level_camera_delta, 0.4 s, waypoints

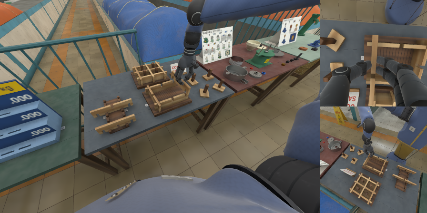R 153 440 590, -1 100 -1, -91 -2 -42, 8, tips 0 -16 175, 15 15 177, -15 15 178. Base. Camera 597, 0 77 64, 100 0 0

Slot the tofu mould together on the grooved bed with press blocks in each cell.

R500519500500500500492t500523489i500481492m500481491 B500500500
